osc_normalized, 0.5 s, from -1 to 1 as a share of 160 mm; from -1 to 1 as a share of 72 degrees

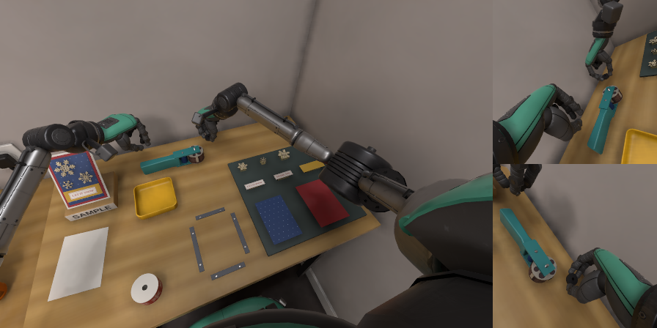R 647 -124 68, 1 0 -100, 91 41 1, 17, tips 15 31 124, 24 63 125, 6 63 125, -10 43 56, -22 42 51. L 616 70 129, 24 -24 -94, -67 66 -34, 4, tips 14 -32 122, 24 -51 125, 5 -52 126, -10 -41 66, -22 -39 60. Base. Camera 110 -31 557, 59 -26 -76, -37 -93 3

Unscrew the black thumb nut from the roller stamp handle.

[0.010, -0.015, -0.303, 0.003, 0.002, -0.033, 0.95, 0.000, 0.000, 0.000, 0.000, 0.000, 0.000, 0.000, 0.000, 0.000, 0.000, 0.000, 0.000, 0.000, 0.000, 0.000, 0.001, -0.001, 0.002, 0.000, 0.000, 0.000, 1.00, 0.038, -0.234, -0.116, -0.040, 0.125, -0.064, -0.006, 0.122, -0.079, 0.000, 0.000, -0.020, 0.000, 0.002, -0.020, 0.000, 0.000, 0.000]
